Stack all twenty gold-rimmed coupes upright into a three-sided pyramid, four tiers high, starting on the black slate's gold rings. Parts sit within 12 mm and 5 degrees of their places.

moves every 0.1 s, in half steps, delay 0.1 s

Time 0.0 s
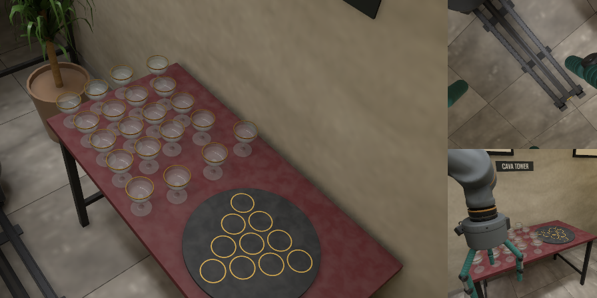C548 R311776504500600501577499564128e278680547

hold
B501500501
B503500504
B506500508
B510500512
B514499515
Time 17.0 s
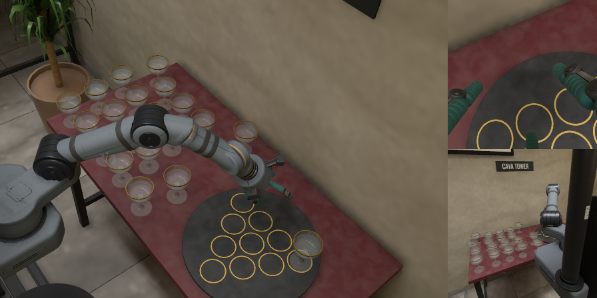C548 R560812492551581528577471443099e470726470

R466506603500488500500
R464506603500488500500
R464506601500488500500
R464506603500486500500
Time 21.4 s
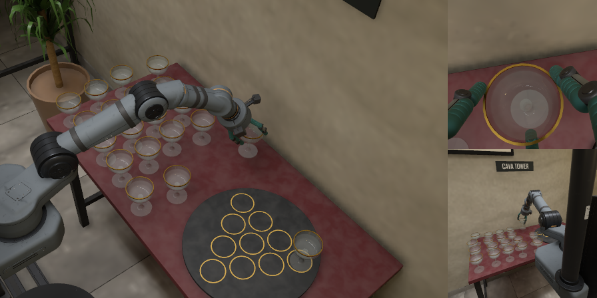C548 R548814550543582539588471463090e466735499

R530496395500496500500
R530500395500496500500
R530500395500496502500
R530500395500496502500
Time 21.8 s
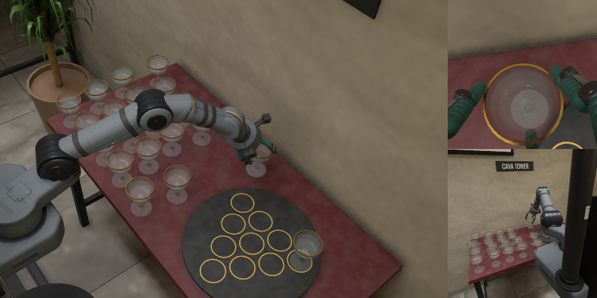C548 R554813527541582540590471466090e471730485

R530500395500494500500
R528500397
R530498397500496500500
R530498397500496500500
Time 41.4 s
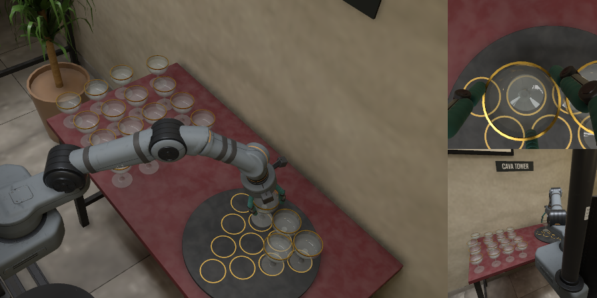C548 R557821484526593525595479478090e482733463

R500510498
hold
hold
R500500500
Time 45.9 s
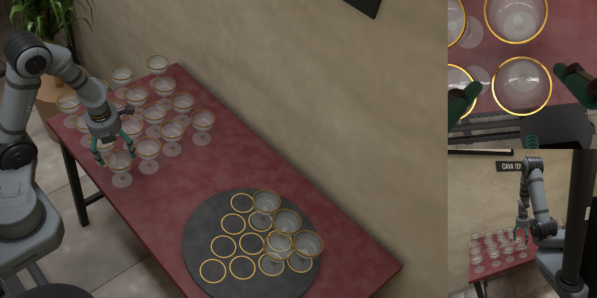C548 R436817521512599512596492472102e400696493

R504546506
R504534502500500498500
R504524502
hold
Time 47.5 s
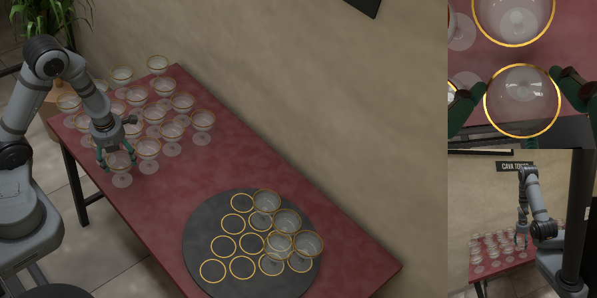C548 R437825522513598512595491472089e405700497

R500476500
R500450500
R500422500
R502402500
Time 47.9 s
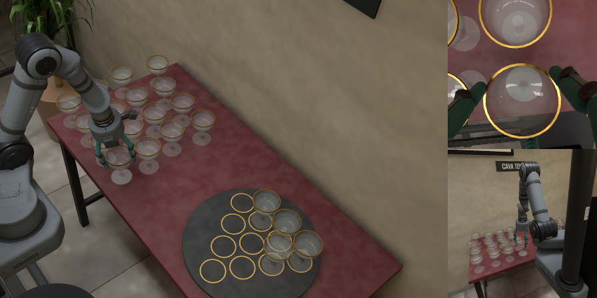C548 R436818522513598512596491472089e402698495

R512394498500498500500
R524394493
R550410486
R575430479500498500500
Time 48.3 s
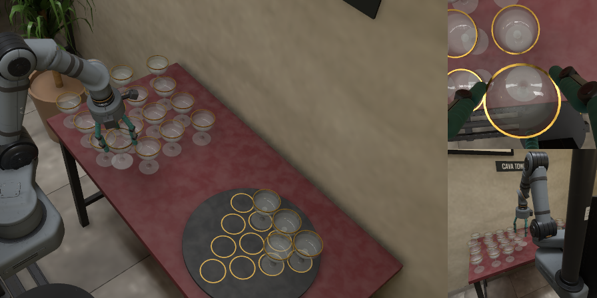C548 R440795521513598512596491473089e390691485

R595464475
R607490472500498500500
R611508470500498500500
R609514470
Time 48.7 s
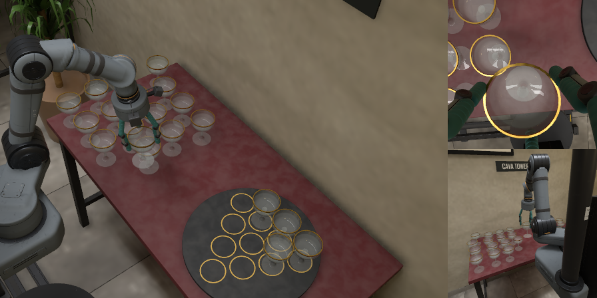C548 R463789514512599512596492475089e406692484

R607520470502498498500
R607522472
R609526478500498498500
R609530482500498498500
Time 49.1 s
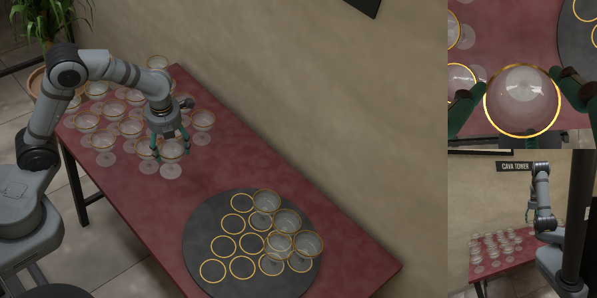C548 R483793508511599512597492476089e421695484

R608534486
R606536490502498496500
R604540496
R604544498502498498500
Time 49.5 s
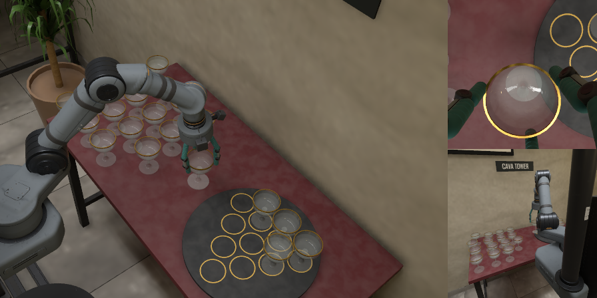C548 R506801505511599512597492478089e443704483

R604546500502498498500
R604546500502498496500
R594542501502498496500
R582536501
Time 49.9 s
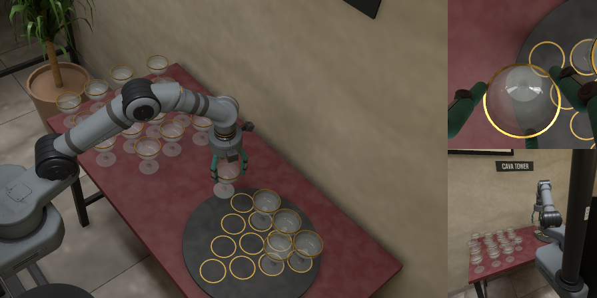C548 R528811504510599512598492479089e463718482

R564526502
R544518502
R522508503
hold
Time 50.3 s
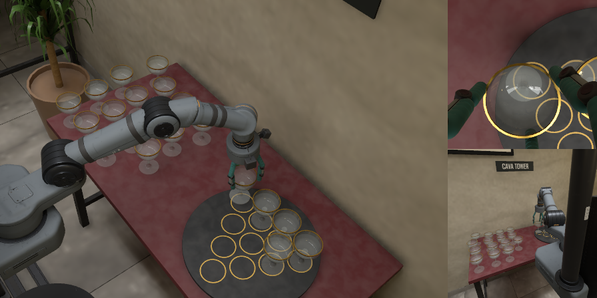C548 R540816504511599513598492480089e476731480

hold
hold
R506508492
R509518486502500498500
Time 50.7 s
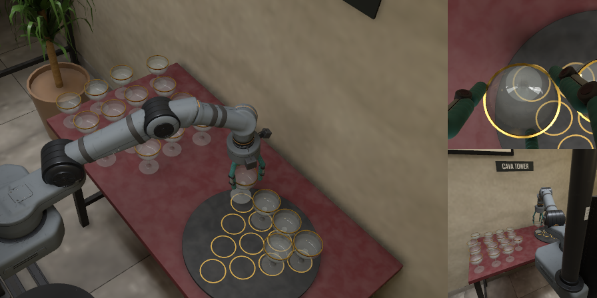C548 R540817504512598513597491480089e476732480

R507522486
R504518492
R502512498
R502510498
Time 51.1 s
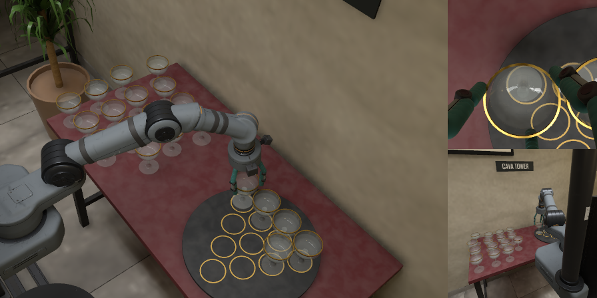C548 R542821502513598514597490480089e477733479

R500504500
hold
hold
R500500500
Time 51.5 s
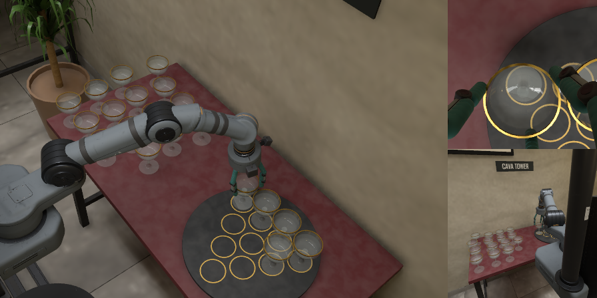C548 R542822502513598514597490480089e477734479

R500502500
hold
hold
R500502500500500500510
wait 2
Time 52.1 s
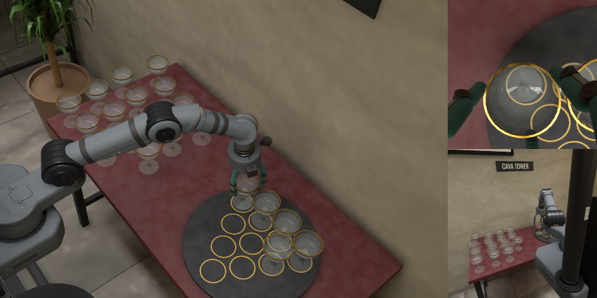C548 R542822502513598514597490480094e477734479

R500500500
R498488498
R496464494
R482440495
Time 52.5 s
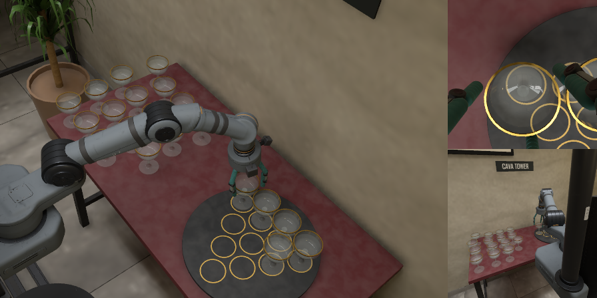C548 R541819502513598514597490480099e476732479

R462428501
R437436516500502500500
R413458529500504500500
R397482540498506502500
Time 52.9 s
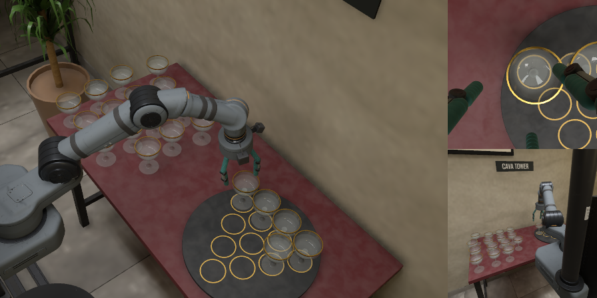C548 R532807503514598514597489478099e468721479

R394500544498506502500
R396508544498506502500
R396510544498508504500
R396510546498508504500
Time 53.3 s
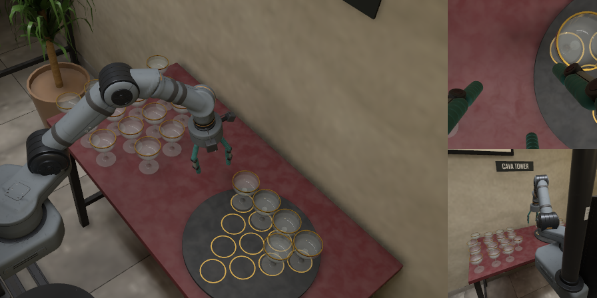C548 R507807514514598513596490473099e446709488

R396510546498506502500
R396510546500506502500
R398510544500506502500
R398510544498506502500
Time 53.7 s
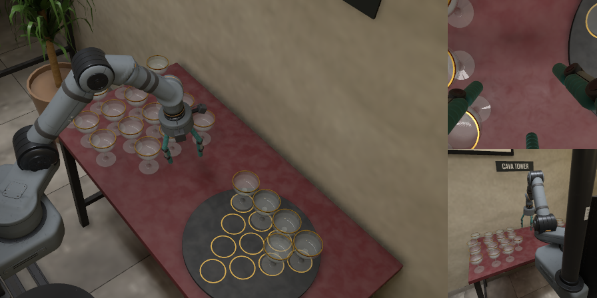C548 R484809524514598513594491468099e430704494

R398510544498506502500
R401508542
R411508537500504500500
R429506531
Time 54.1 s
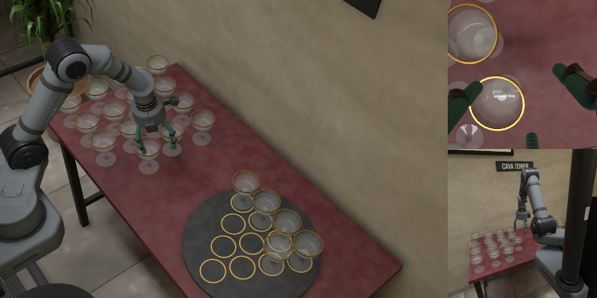C548 R464811533515598512593490464099e415702499

R449506522498500502500
R470504513
hold
hold
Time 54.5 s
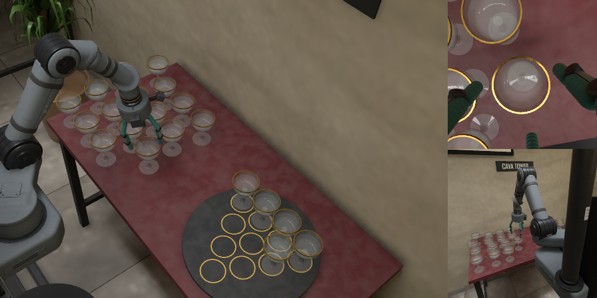C548 R456812536514598511593491464099e411701501

R500498500
hold
R502514502500500500503
R504538504
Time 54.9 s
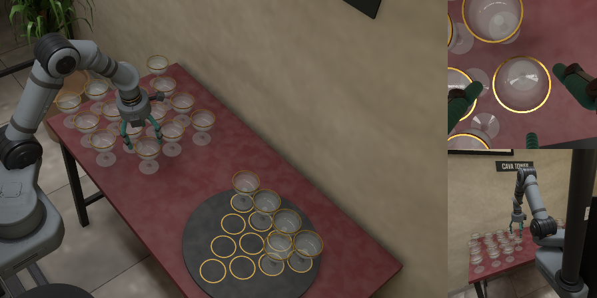C548 R456813537514598511593491464099e412702501

R506552506
R506550506e517532519
R504538506
R502526504
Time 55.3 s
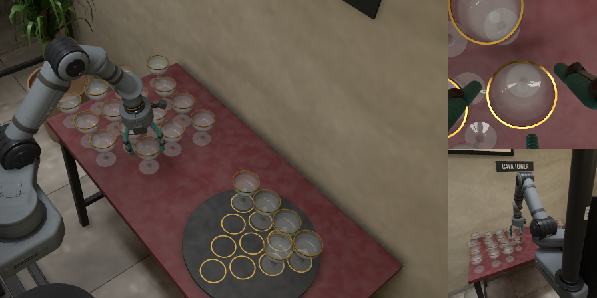C548 R458823538514599511593491464102e416708505

R504516502
R502508500
hold
hold
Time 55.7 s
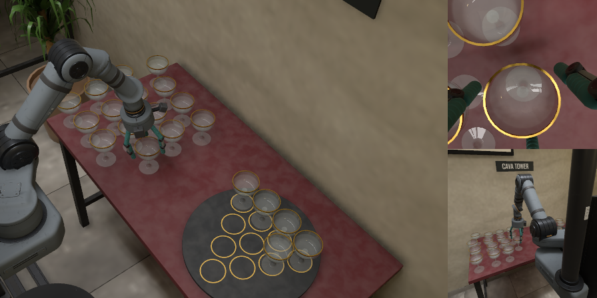C548 R458825538514598511593491464102e417709506

hold
R500500500500500500475
hold
hold
hold
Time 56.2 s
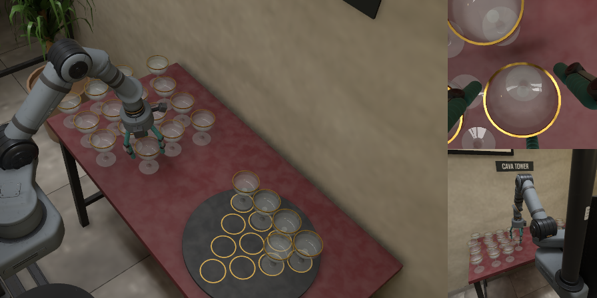C548 R458825538514598511593491464095e416709506

hold
hold
hold
hold
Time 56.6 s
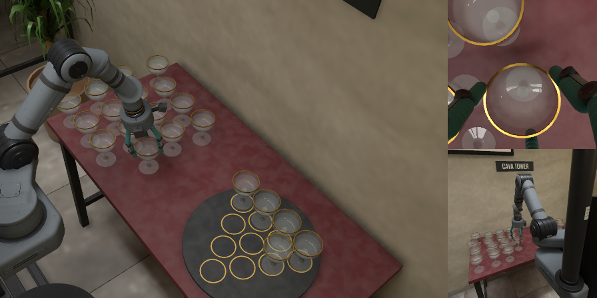C548 R458825538514598511593491464089e416709506

R500488500
R500464500
R516444487
R541438466
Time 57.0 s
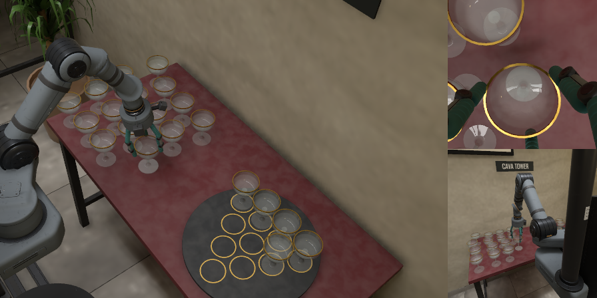C548 R458822538514598511593491464088e415707505

R564452448
R578472435
R583488427
R585494425
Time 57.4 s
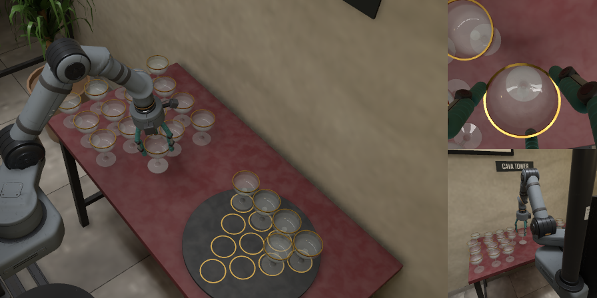C548 R472811526514598511593491464088e423703495

R585498427
R585500427
R585500427
R585498427
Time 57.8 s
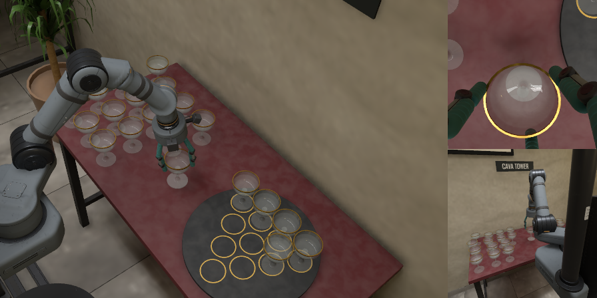C548 R490811510513598511593491464088e436705487

R583498427500498498500
R583500425
R583500427
R585498427
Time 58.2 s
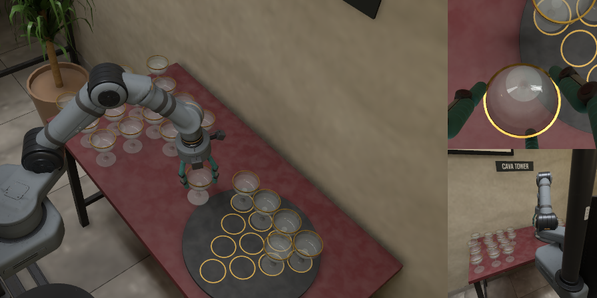C548 R508811493514598511593491465088e450709477

R585498427
R585500427
R585500427
R583500427
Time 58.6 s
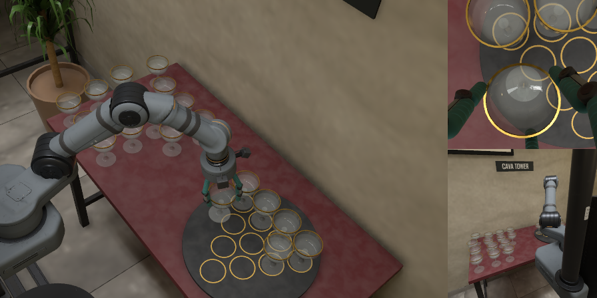C548 R524811479513598511593491465088e461713470

R580504431
R572510437
R554516454
R533522473
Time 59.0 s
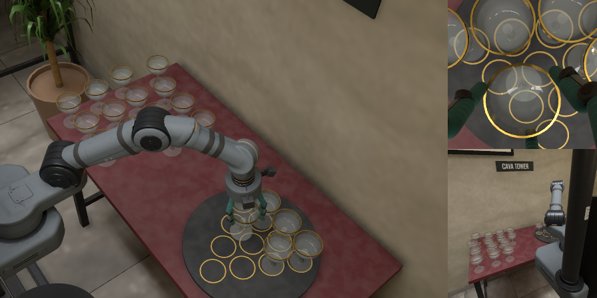C548 R541812464513598511593491465088e475722458

R516520489
hold
hold
hold
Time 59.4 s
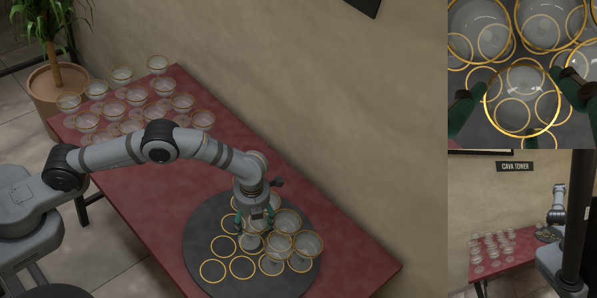C548 R545816460514598512593491465088e479726455

R500498500500498500500
hold
R500500500500500502500
hold
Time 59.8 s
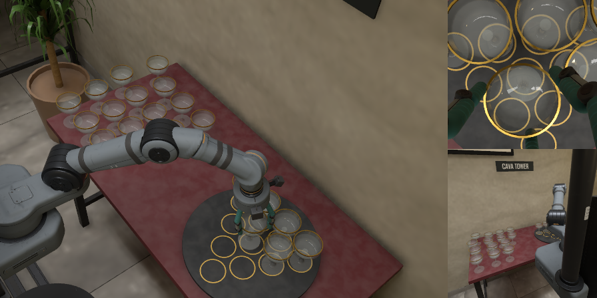C548 R545816460514598512594491466088e479726455

hold
hold
R508510502
R516522503500500498500
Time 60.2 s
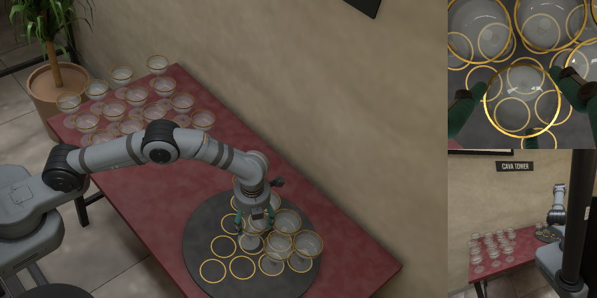C548 R545816460514598512593491466088e480727455

R516526503
R510520502
R504512500
R502510500
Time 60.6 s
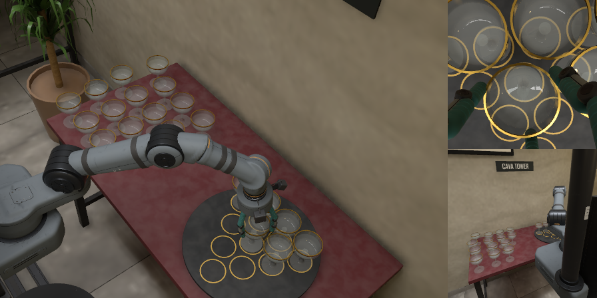C548 R548821461514598512593491466088e482731455

R500506500
hold
hold
R500504500500500500510
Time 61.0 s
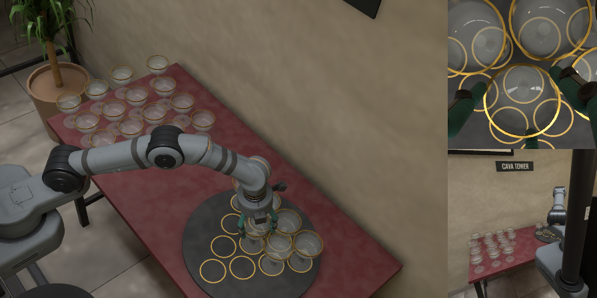C548 R548822461514598512593490466088e482731455

hold
hold
hold
R498486498
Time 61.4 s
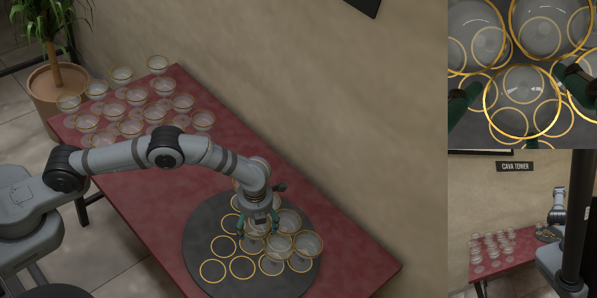C548 R548822461514598512593490466099e482731455

R494462496
R482440499500498500500
R462426507
R439434526500490500500
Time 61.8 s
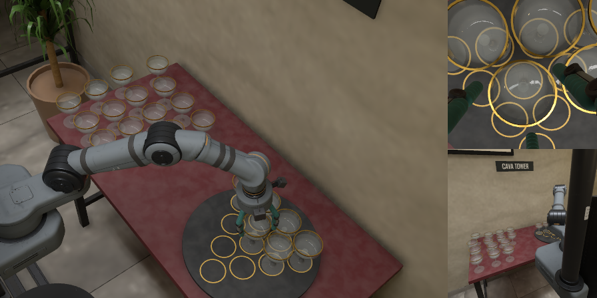C548 R547815460515598512594490466099e479726455

R418458545500480502500
R408482555500472502500
R406496559500466502500
R406504561502462502500
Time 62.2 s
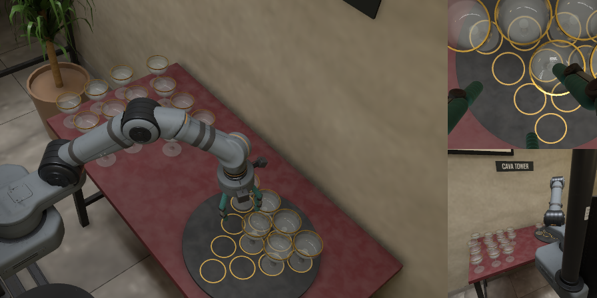C548 R528805470514598515598489481099e462710463

R408506561502460502500
R408506559502462502500
R408506559502462502500
R408508559500462502500
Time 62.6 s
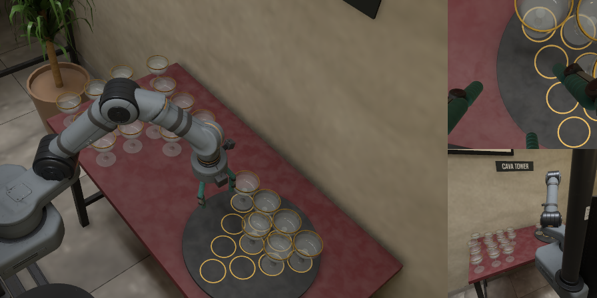C548 R509806484509598519599489510099e450704470

R408508559500462502500
R408506559502462502500e449488532
R408506559502462502500
R408506559502462502500
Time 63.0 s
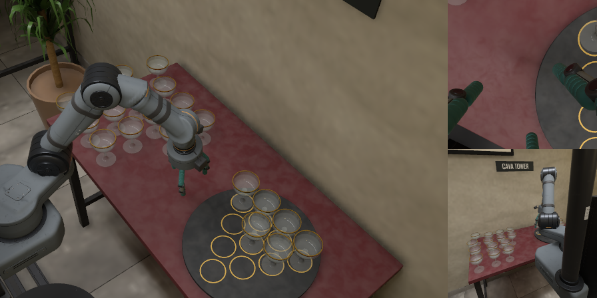C548 R489808497504597522592488537099e438700477

R410506559502464502500
R410506557502464502500
R408506559502462502500
R408506559502462502500
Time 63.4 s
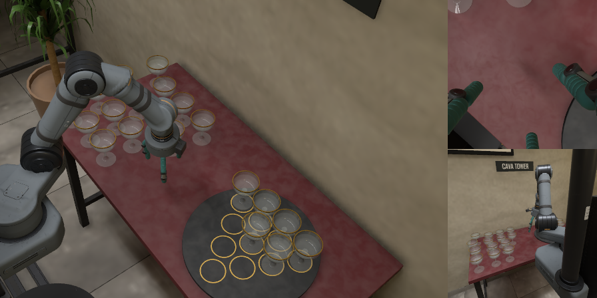C548 R470809510497597523578487561099e428698483

R410506557500462502500
R410506557500462504500
R408506559502462504500
R408508559502464502500
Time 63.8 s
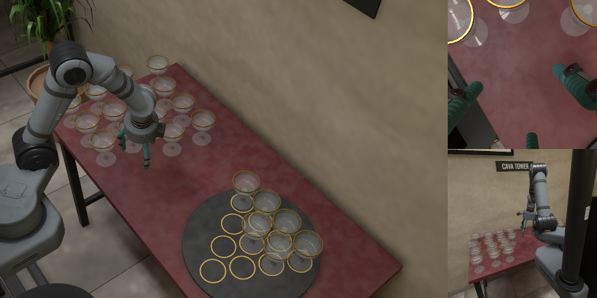C548 R450810523490597522558488581099e420697490

R406506559502466502500
R410506557502474502500
R418506553502484502500
R434504542502492502500
